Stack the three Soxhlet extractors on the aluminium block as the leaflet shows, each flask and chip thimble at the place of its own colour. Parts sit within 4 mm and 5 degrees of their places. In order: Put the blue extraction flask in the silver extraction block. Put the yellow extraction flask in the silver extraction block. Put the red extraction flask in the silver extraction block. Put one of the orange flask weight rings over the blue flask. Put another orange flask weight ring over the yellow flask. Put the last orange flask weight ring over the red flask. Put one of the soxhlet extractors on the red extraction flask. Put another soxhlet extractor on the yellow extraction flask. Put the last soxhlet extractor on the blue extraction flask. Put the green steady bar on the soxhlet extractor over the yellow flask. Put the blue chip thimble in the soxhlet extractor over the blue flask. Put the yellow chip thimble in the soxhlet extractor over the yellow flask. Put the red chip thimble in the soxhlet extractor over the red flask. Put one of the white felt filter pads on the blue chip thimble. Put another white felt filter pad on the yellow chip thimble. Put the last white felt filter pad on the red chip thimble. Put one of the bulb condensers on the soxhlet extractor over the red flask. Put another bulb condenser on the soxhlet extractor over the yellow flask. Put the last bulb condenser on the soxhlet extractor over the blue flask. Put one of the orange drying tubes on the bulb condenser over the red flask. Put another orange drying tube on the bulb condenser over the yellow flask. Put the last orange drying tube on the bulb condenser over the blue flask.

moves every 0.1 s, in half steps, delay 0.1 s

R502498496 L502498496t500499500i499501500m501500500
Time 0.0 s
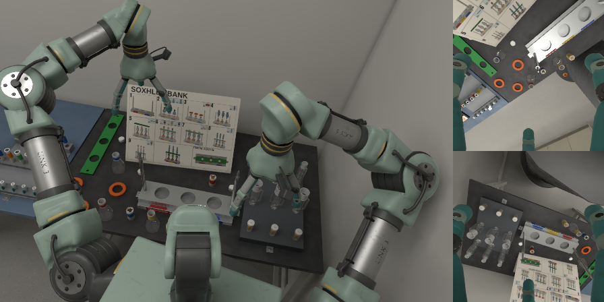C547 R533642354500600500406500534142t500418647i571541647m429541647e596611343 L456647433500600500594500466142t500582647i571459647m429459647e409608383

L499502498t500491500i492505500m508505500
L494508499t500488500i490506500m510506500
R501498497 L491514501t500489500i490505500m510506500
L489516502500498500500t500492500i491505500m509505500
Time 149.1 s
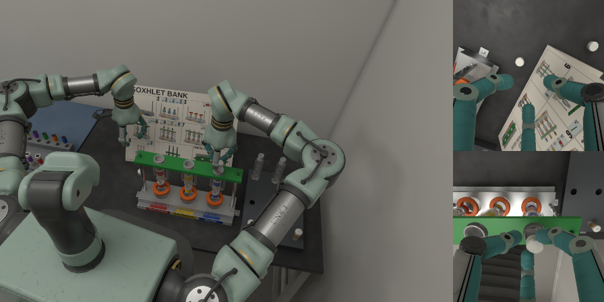C547 R513684410500600500576500435022t500482645i518509646m482509646e563627361 L438705451500600499424501565044t500530646i526485646m474485647e374646422

hold
R501508497
R501518497
R501526497
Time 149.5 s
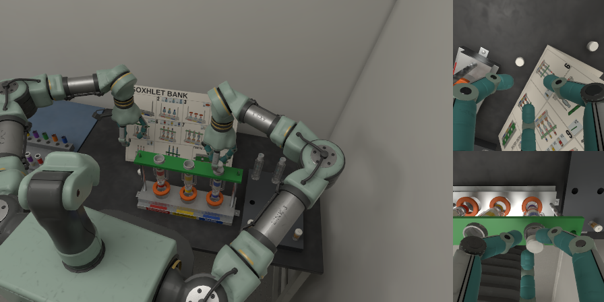C547 R513685410500600500576500435022t500482645i518509646m482509646e564627361 L438705451500600499424501565044t500530646i526485646m474485647e374646422

R501524497
R501514497
hold
hold
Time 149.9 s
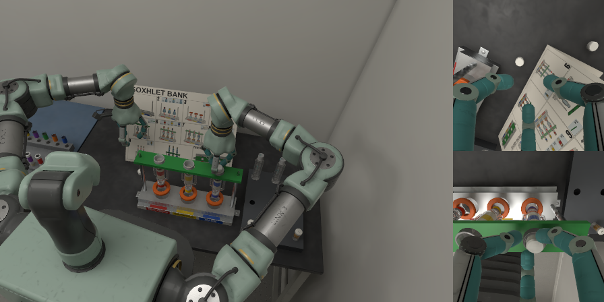C547 R513689410500600500576500435022t500482645i518509646m482509646e564630362 L438705451500600499424501565044t500530646i526485646m474485647e374646422

hold
R499498498t500499500i497500499m503500499
R497498499t500495501i502502500m498502500
Rt500490501i507505500m493505500
Rt500489501i508506501m492506501 L499498498
L487500506
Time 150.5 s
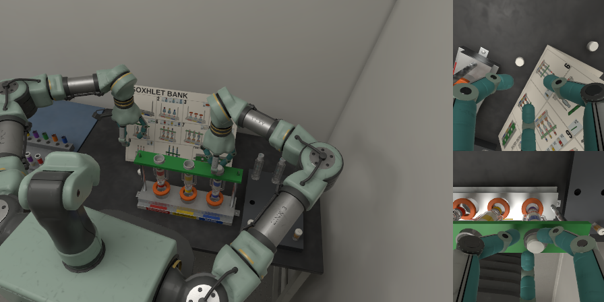C547 R512689410500600500576500435029t500477646i520511646m480510646e564630362 L438705451500600499424501565044t500530646i526485646m474485647e374646422

R501496497t500497500i503502500 L468504517
R502480496t500498500i502501500m498502500 L446512534
R506464494m499501500 L426520548
R516454495500504500500 L412530559
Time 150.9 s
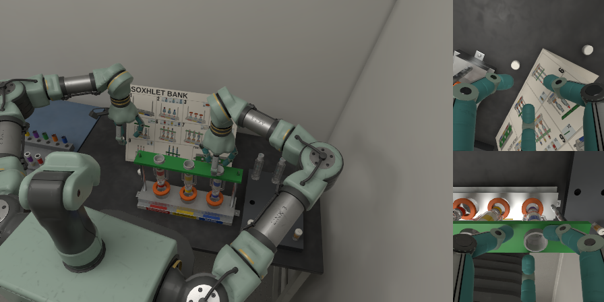C547 R513688410500600500576500435044t500470647i526515647m474515647e564630362 L434706454500600499424501565044t500530646i526485646m474485647e371647421

R532454494500510500500 L406534568503500501500
R562464494500518500500 L406540572
R592476492500524500500 L414544577
R614498490500530500500 L429548575
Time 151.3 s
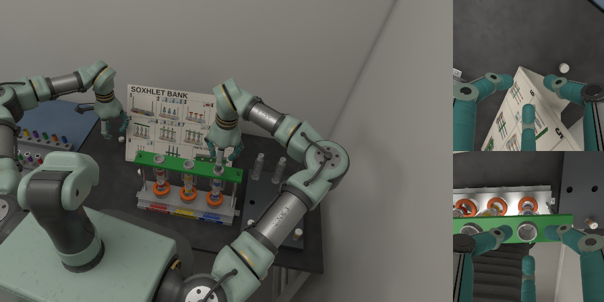C547 R517681410500600500573500431045t500469647i526515647m474515647e566625358 L418712466500600500424501565044t500530646i526485646m474485647e365650419

R622518492500532500500 L449550574
R620536496500532500500 L476550567
R611546497500530500500 L499552559
R588544497501522497500 L527556551
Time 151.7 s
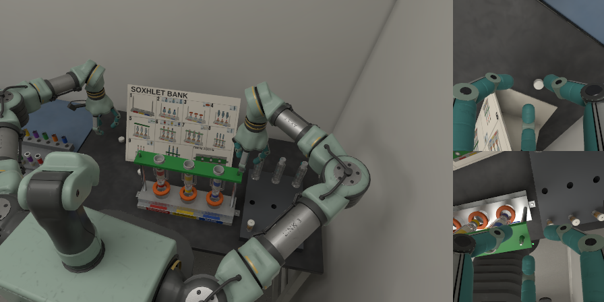C547 R537683409499600500559500419045t500469647i526515647m474515647e574628349 L408722479500600499424501565044t500530646i526485646m474485647e369655421

R564536498501514497500 L543558546
R537520498 L546554533
L536544520
L520526506
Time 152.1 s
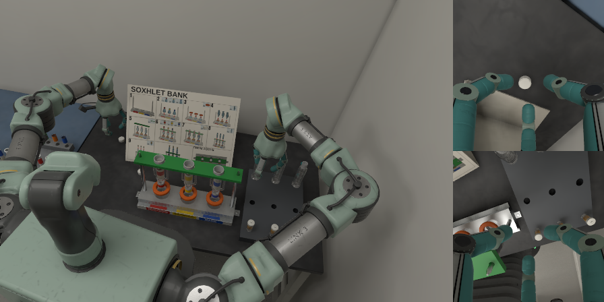C547 R551690409500600500550500413045t500469647i526515647m474515647e579632344 L413732488500600499424500565044t500530646i526485646m474485647e384661425

hold
hold
hold
hold
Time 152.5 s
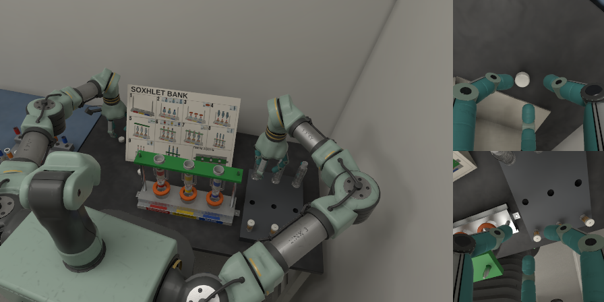C547 R551690409500600500550500413045t500469647i526515647m474515647e579632344 L416736490500600500424500565044t500530646i526485646m474485647e388664425

L498508497
L498518497
L500532496
L500538496
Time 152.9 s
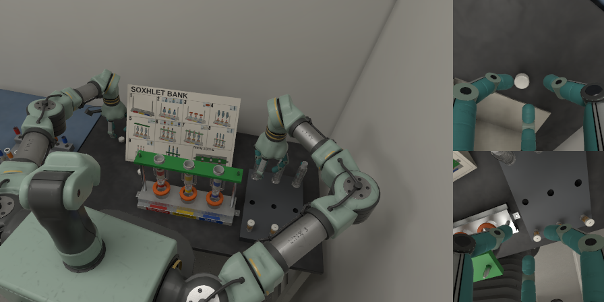C547 R551690409500600500550500413045t500469647i526515647m474515647e579632344 L416737490500600500424500565044t500530646i526485646m474485647e389665425

L500538496
L500532496
L500516496
hold
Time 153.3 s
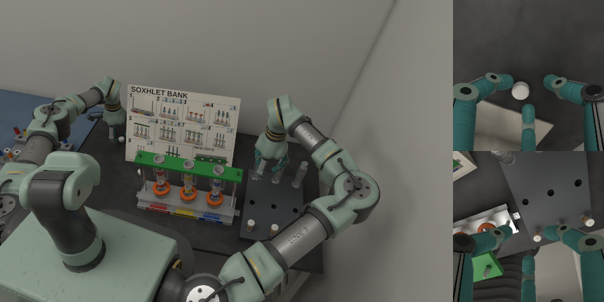C547 R551690409500600500550500413045t500469647i526515647m474515647e579632344 L416744490500600500424500565044t500530646i526485646m474485647e391669425

L500498496
Lt500496500i497501500m504502500
Lt500489500i490505500m509505500
Lt500497499i496502499m505503498
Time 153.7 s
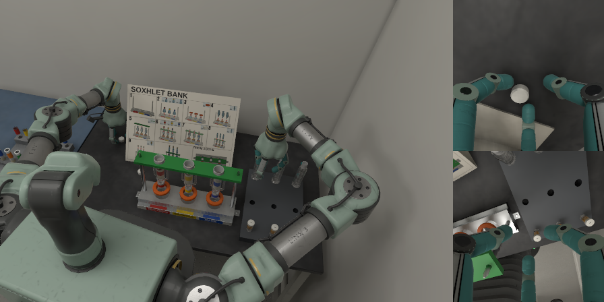C547 R551690409500600500550500413045t500469647i526515647m474515647e579632344 L416745490500600500424500565043t500530646i526485646m474485647e392670425

Lt500499500i499501500m502501500
Lt500496500i497502500m503502500
Lt500497501i498502501
Lt500496500i497502500
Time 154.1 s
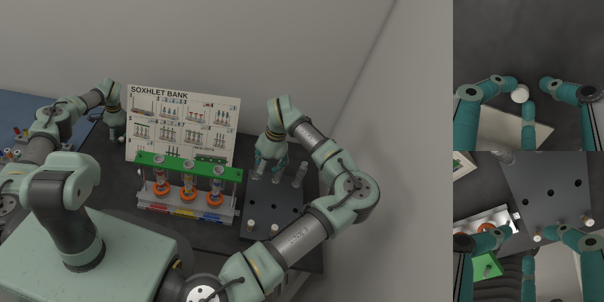C547 R551690409500600500550500413045t500469647i526515647m474515647e579632344 L416745490500600500424500565031t500523646i521488646m480489646e392670425

Lt500500499m502501499
Lt500498499i496502498m504502498
hold
Lt500497499i496502498m505502498
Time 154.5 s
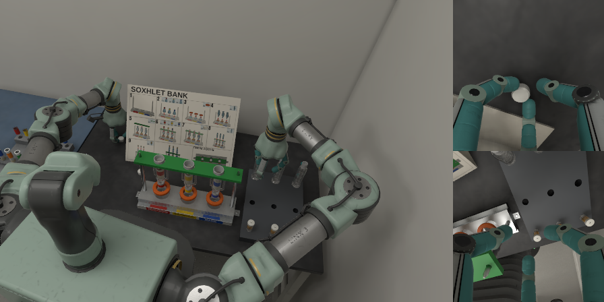C547 R551690409500600500550500413045t500469647i526515647m474515647e579632344 L416745490500600500424500565025t500520646i519490646m482491646e392670425

Lt500498500i496501499
Lt500499500m504501499
hold
hold
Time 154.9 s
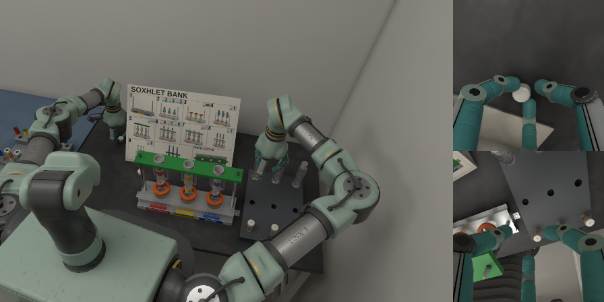C547 R551690409500600500550500413045t500469647i526515647m474515647e579632344 L416745490500600500424500565022t500517645i519490646m483492646e392670425

hold
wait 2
L500496493
hold
hold
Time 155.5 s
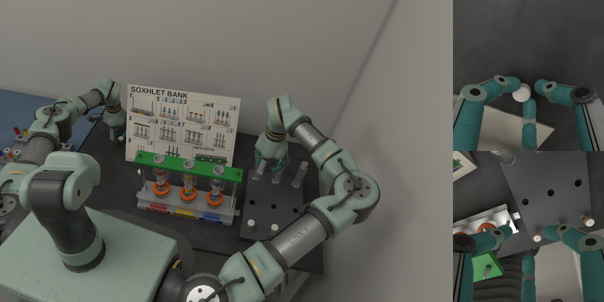C547 R551690409500600500550500413045t500469647i526515647m474515647e579632344 L416745490500600500424500565022t500517645i519491646m483492646e392670425

hold
L495480492
L488462489
L478440480500508500500
R498498497 L469428470500520500500
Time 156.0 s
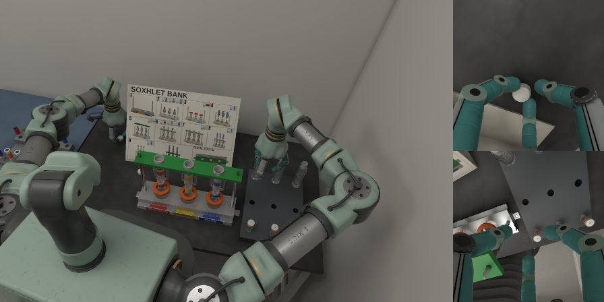C547 R551690409500600500550500413045t500469647i526515647m474515647e579632344 L415743489500600500424500565022t500517645i519491646m483492646e389668425

L466418460500532500500
L468414452500540500500
L478414445500542500500
L492414441500544500500
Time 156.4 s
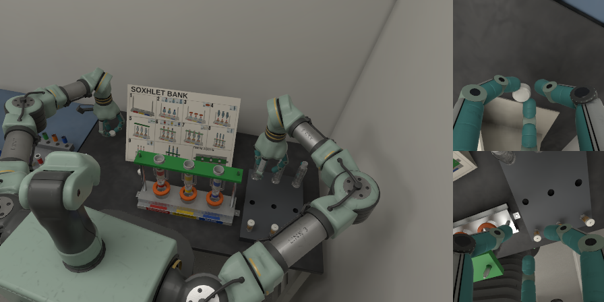C547 R551690409500600500550500413045t500469647i526515647m474515647e579632344 L411732485500600500433499574022t500517645i519491646m483492646e375659423

L508416441498544501500
L521418440498546501500
L534422441497546499500
L544426442499546498500
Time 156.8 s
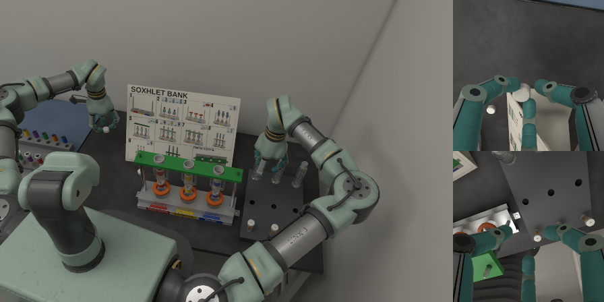C547 R551690409500600500550500413045t500469647i526515647m474515647e579632344 L410716474500600501458499591022t500517645i519491646m483492646e365650419

L554428443499546498500
L560432444500544500500
L564434444500546500500
L567438444500546500500
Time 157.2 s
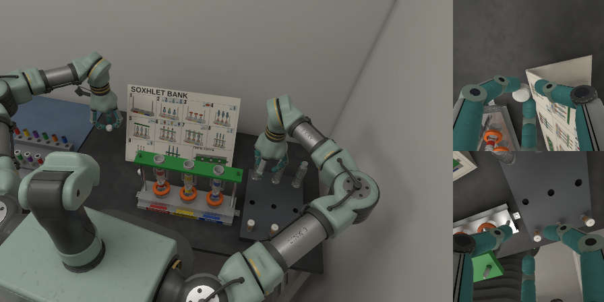C547 R551690409500600500550500413045t500469647i526515647m474515647e579632344 L419703464500600501485499599022t500517645i519491646m483492646e364643418

L570442445500546500500
L571444447498544501500
L573446447498544501500
L575448446500546500500
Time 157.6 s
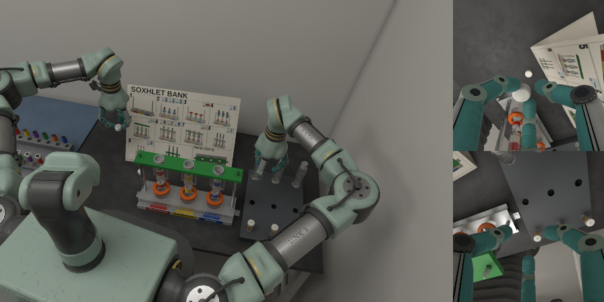C547 R551690409500600500550500413045t500469647i526515647m474515647e579632344 L431693455500600501513499599022t500517645i519491646m483492646e369636419

L576452448500546500500
L578456447499546498500
L579458446499544498500
L579462446499544498500
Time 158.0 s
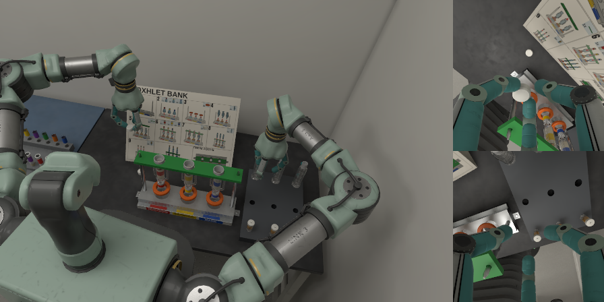C547 R551690409500600500550500413045t500469647i526515647m474515647e579632344 L443686447500600501536500593022t500517645i519491646m483492646e378630421

L581464445500546500500
L581470445500546500500
L582474442500546500500
L582480442500544500500
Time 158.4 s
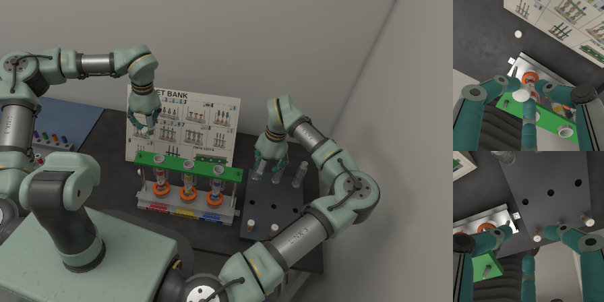C547 R551690409500600500550500413045t500469647i526515647m474515647e579632344 L459679437500600500563500577022t500517645i519491646m483492646e390625421

L584486441500544500500
L584494441499546498500
L581502440499546498500
L581510440499544498500
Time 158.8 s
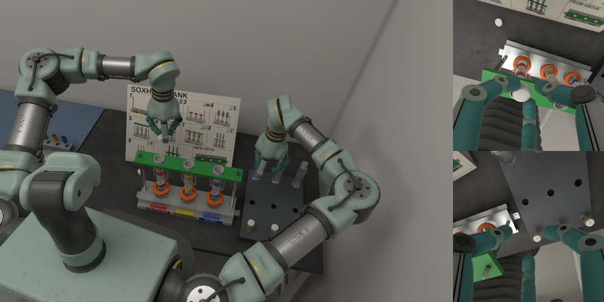C547 R551690409500600500550500413045t500469647i526515647m474515647e579632344 L474677427500600500582500557022t500517645i519491646m483492646e404622421

L576518441500536500500
L571524444500528500500
L557530455
L538530467
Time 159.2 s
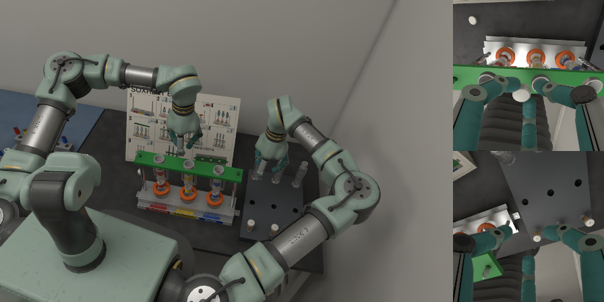C547 R551690409500600500550500413045t500469647i526515647m474515647e579632344 L488680417499600500593501537022t500517645i519491646m483492646e418622420

L519522481501502497500
hold
hold
hold
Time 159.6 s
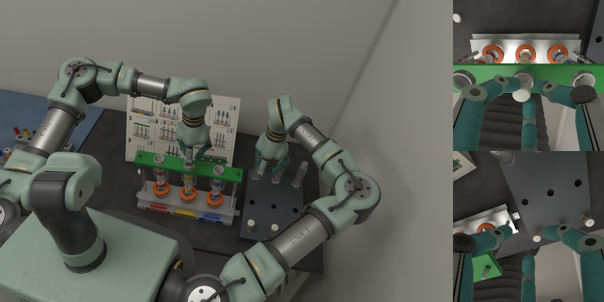C547 R551690409500600500550500413045t500469647i526515647m474515647e579632344 L493684413500600500594500533022t500517645i519491646m483492646e423625420

hold
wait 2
L496498500
L495498503
hold
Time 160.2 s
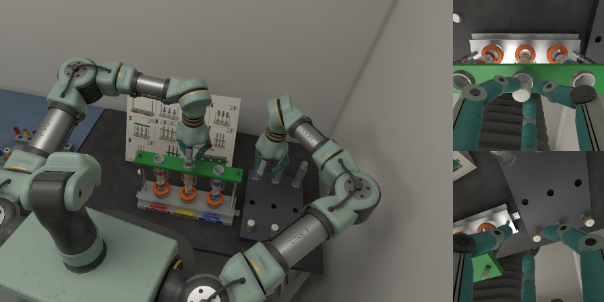C547 R551690409500600500550500413045t500469647i526515647m474515647e579632344 L493684413500600500594500533022t500517645i519491646m483492646e423625420

hold
hold
L498508497
L501516497
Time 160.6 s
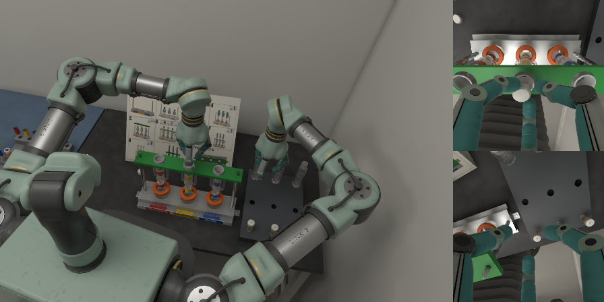C547 R551690409500600500550500413045t500469647i526515647m474515647e579632344 L493684414500600500594500533022t500517645i519491646m483492646e423625420

L499524498
L499522498
L496514498
hold
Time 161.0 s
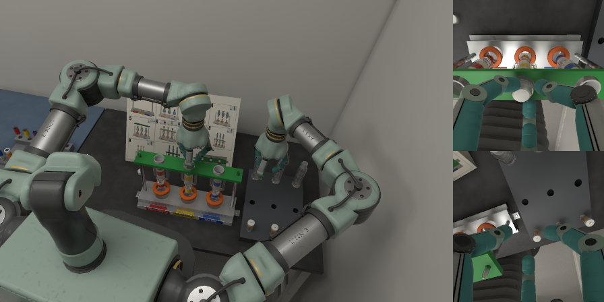C547 R551690409500600500550500413045t500469647i526515647m474515647e579632344 L494688414500600500594500534022t500517645i519491646m483492646e423628420

L496500498
hold
hold
L499498498t500501500i497500499m502500499
L500498500t500506501i501498500m498497500
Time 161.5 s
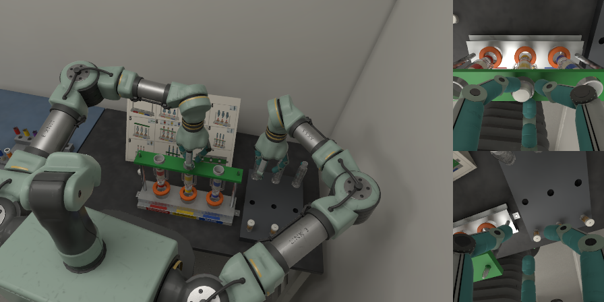C547 R551690409500600500550500413045t500469647i526515647m474515647e579632344 L493689413500600500594500533022t500517645i519491646m483492646e423628421

Lt500511501i506495500m493494500
Lt500511501i507495501m492494501
L499498498i507496501m492495501
L499496498i503498500m496497500
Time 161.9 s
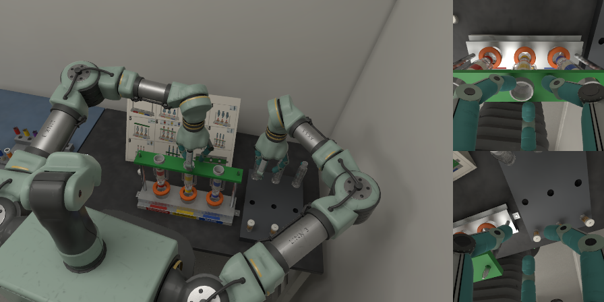C547 R551690409500600500550500413045t500469647i526515647m474515647e579632344 L494689414500600500594500533039t500529647i524486646m477487646e423628421

L496484498m498499500
L491470501
L483464511
L471468525500502500500
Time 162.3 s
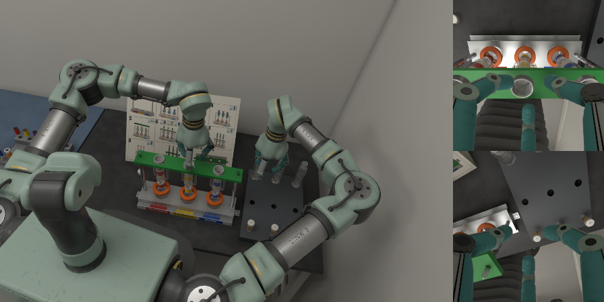C547 R551690409500600500550500413045t500469647i526515647m474515647e579632344 L493686414500600500594500533044t500530647i526485646m474485646e423627420

L452480548500506500500
L434494569500510500500
L421508585500514500500
L413522591500516500500
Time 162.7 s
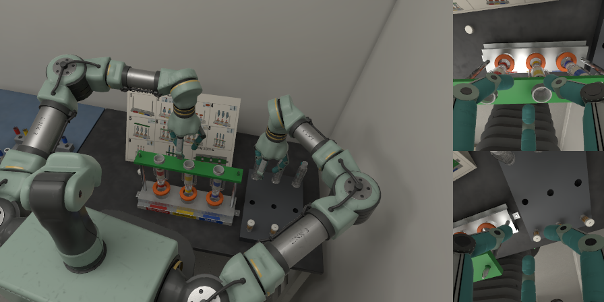C547 R551690409500600500550500413045t500469647i526515647m474515647e579632344 L487683421500600500595500531044t500530647i526485646m474485647e416624421

L411536593500516500500
L411550588500516500500
L414568577500516500500
L420584564500518500500
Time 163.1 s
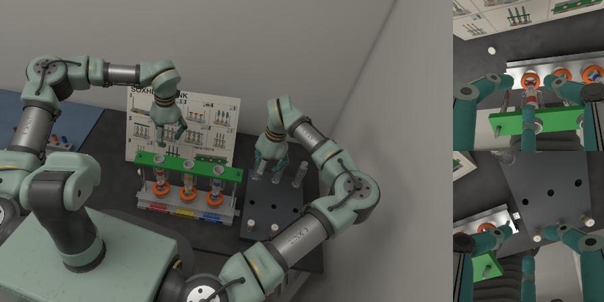C547 R551690409500600500550500413045t500469647i526515647m474515647e579632344 L470690439501600499598500520044t500530647i526485646m474485647e403628423

L425600546503518501500
L432608531503516501500
L435614512503516501500
L437616501500516500500
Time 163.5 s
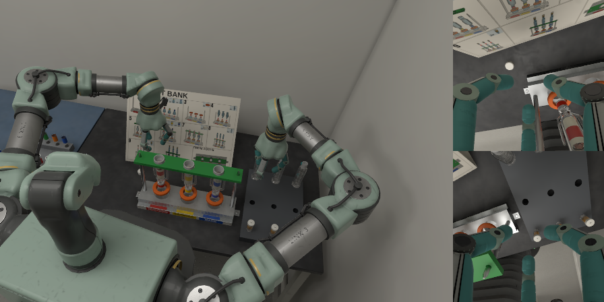C547 R551690409500600500550500413045t500469647i526515647m474515647e579632344 L459706447500600500599500511044t500530647i526485646m474485647e392638425

L444616493500516500500
L454608491500514500500
L470590490
L484568493
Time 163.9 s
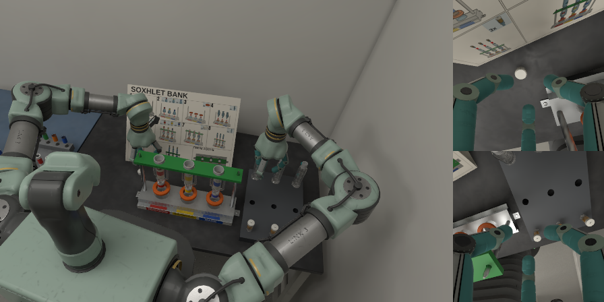C547 R551690409500600500550500413045t500469647i526515647m474515647e579632344 L448728447500600500600500501044t500530647i526485646m474485647e384649425

L495538496
hold
L499500498
hold
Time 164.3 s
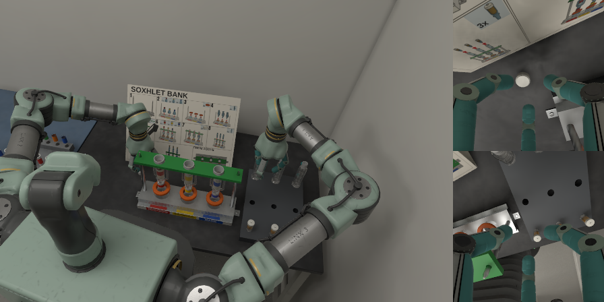C547 R551690409500600500550500413045t500469647i526515647m474515647e579632344 L447736446500600500600500500044t500530647i526485646m474485647e383655425

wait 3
L501496497
hold
hold
L501508497
L501520497500502500500
L501534497
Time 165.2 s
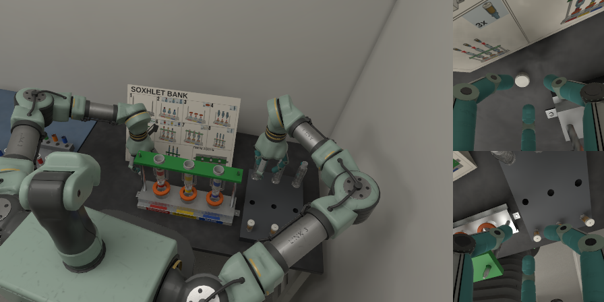C547 R551690409500600500550500413045t500469647i526515647m474515647e579632344 L447736446500600500600500500044t500530647i526485646m474485647e383655425

L499540498
L499540498
L499534498
hold
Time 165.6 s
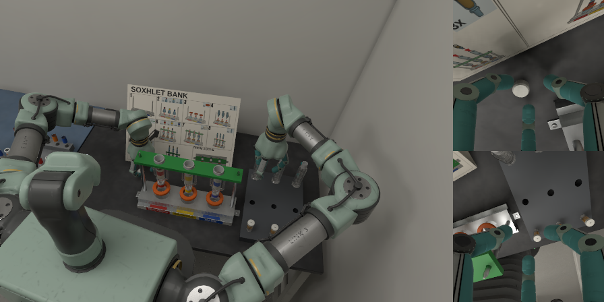C547 R551690409500600500550500413045t500469647i526515647m474515647e579632344 L447743446500600500600500499044t500530647i526485646m474485647e384659425

L499508498
hold
Lt500496500i497502500m504502500
Lt500489500i491505500m510505500
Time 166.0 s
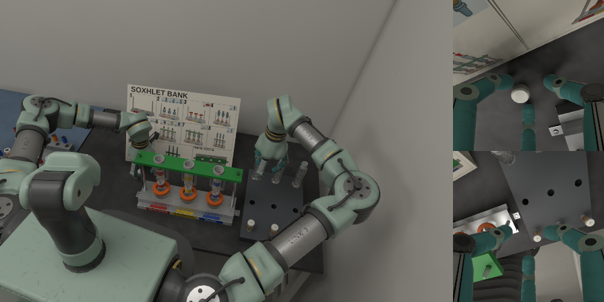C547 R551690409500600500550500413045t500469647i526515647m474515647e579632344 L447745446500600500600500499044t500530647i526485646m474485647e385661425

L499496498t500496499i496502499m504502499
Lt500498500i499501500m502501500
Lt500498500i499501500m501501500
Lt500495499i496502499m505503499
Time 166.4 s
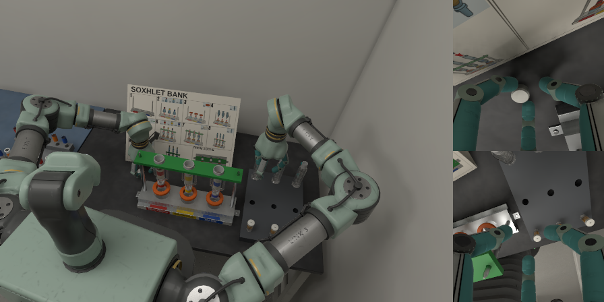C547 R551690409500600500550500413045t500469647i526515647m474515647e579632344 L447745446500600500600500499032t500524646i521488646m479488646e385661425

Lt500497500i498501500m502501500
Lt500500501i500499500
Lt500498499i497501499m503502499
Lt500498499
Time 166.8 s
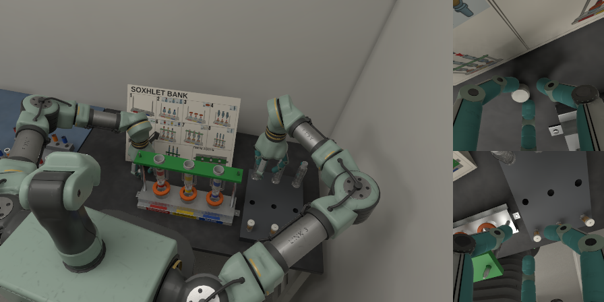C547 R551690409500600500550500413045t500469647i526515647m474515647e579632344 L447745446500600500600500499027t500521647i520489646m481489646e385661425

Lt500497499i496502499m504502499
Lm504501499
hold
Li497501499
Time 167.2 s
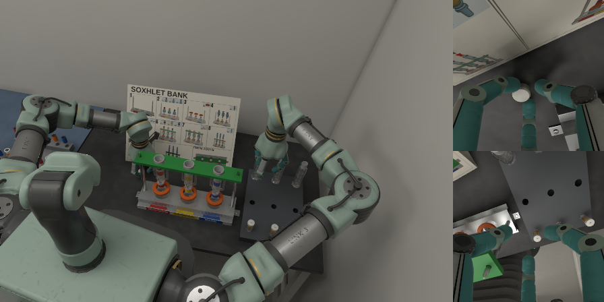C547 R551690409500600500550500413045t500469647i526515647m474515647e579632344 L447745446500600500600500499023t500518646i518490646m482491646e385661425

hold
hold
L499480498
L499462498
L500432500500496500500
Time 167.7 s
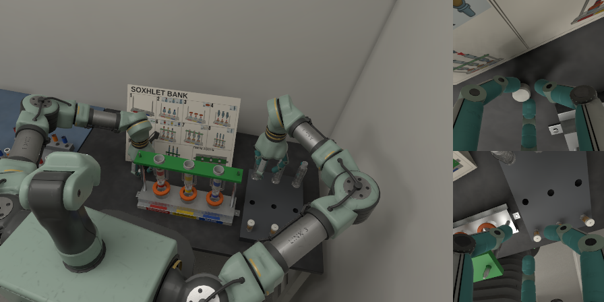C547 R551690409500600500550500413045t500469647i526515647m474515647e579632344 L447745446500600500600500499023t500517646i519490646m483491646e385661425

L501412502500490500500
L504390502500486500500
L506380501500486500500
L509372499500484500500
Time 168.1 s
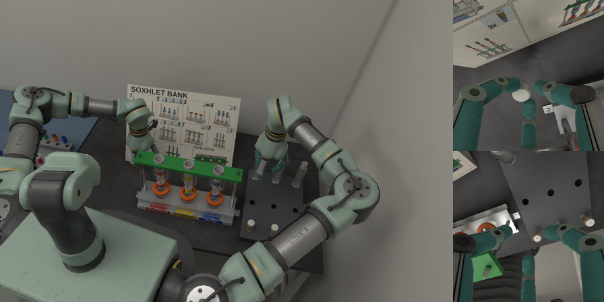C547 R551690409500600500550500413045t500469647i526515647m474515647e579632344 L448729447500600500600500505023t500517646i519490646m483491646e383652425

L511372495500484500500
L517374485500484500500
L521376477500484500500
L530382465500484500500
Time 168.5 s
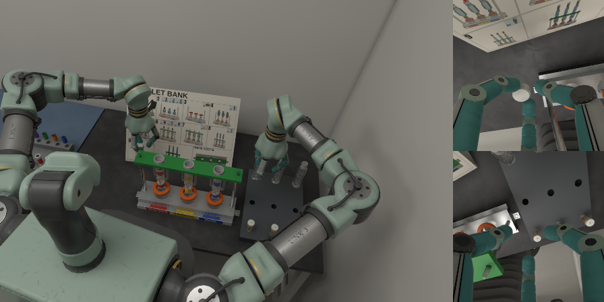C547 R551690409500600500550500413045t500469647i526515647m474515647e579632344 L450707446500600500599500514023t500517646i519490646m483491646e383640424

L537390453500484500500
L545402437500484500500
L551416423498484501500
L556434411498484501500
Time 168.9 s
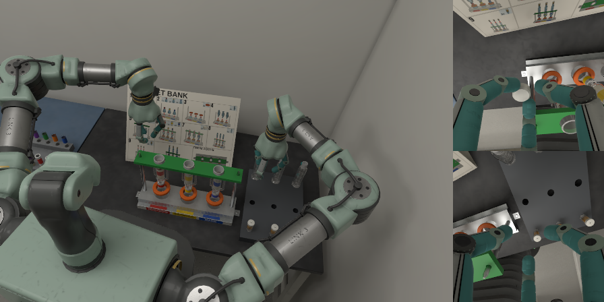C547 R551690409500600500550500413045t500469647i526515647m474515647e579632344 L457688438500600501597500524023t500517646i519490646m483491646e387628422

L556454409500486500500
L552476416500488500500
L541494430
L527512453497494499500
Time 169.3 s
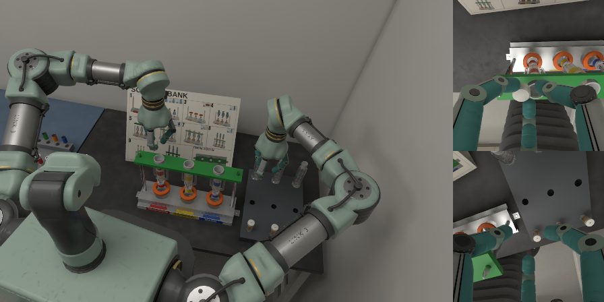C547 R551690409500600500550500413045t500469647i526515647m474515647e579632344 L467681423500600501595500532023t500517646i519490646m483491646e395622421

L515520472499498498500e522526510
L505518485
hold
hold
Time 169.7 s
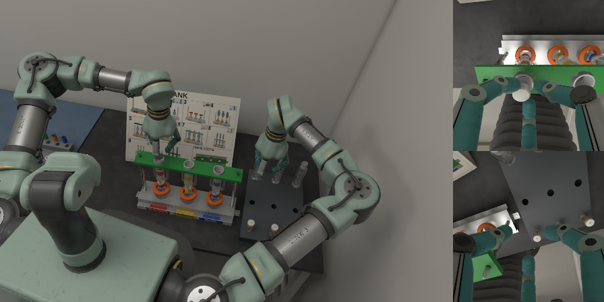C547 R551690409500600500550500413045t500469647i526515647m474515647e579632344 L470684418500600500594500533023t500517646i519490646m483491646e400625422

hold
L499508498
L501518497
L499524498
L499522498
